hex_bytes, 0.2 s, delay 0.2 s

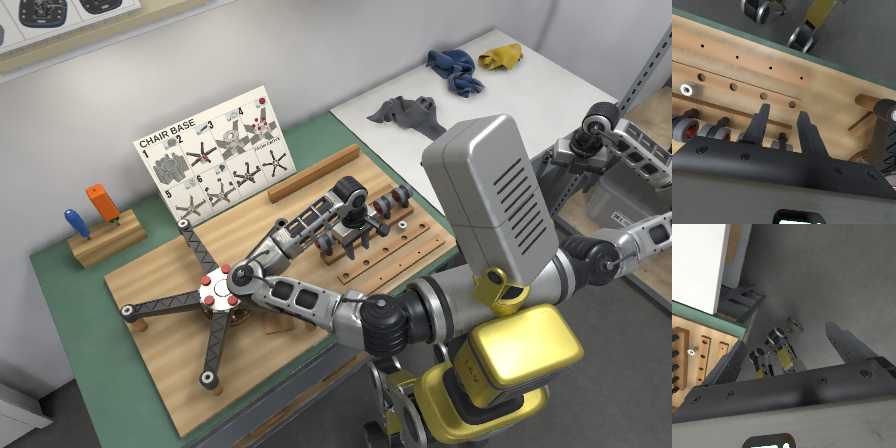R 576 866 748, 0 100 0, 96 0 -29, 110. L 51 962 606, 11 99 -8, -76 3 -65, 39. Base. Camera 1124, 0 81 58, 100 1 0

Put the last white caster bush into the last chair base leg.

8008008008008008000007395488937BF78290EA4C800800800
